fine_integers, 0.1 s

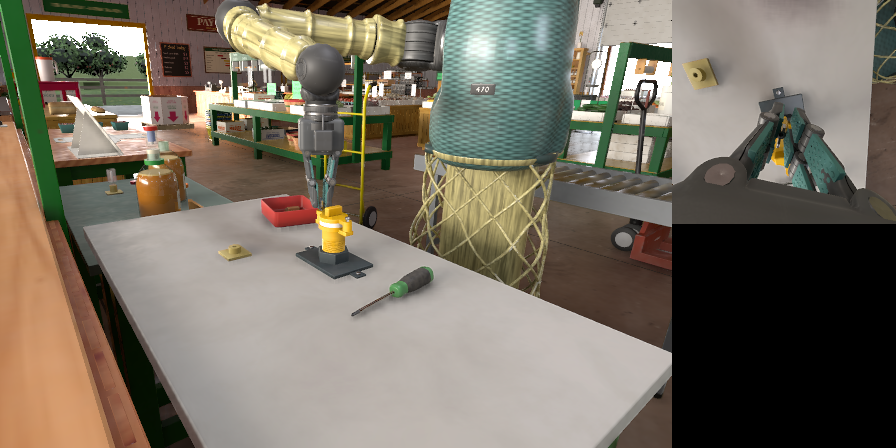R 687 -194 119, 0 0 -100, -60 80 0, 12. Camera 1374 209 331, -84 -45 -32, -48 88 2
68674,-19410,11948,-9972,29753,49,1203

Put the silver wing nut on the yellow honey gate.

68696,-19452,11917,-8928,30083,55,852
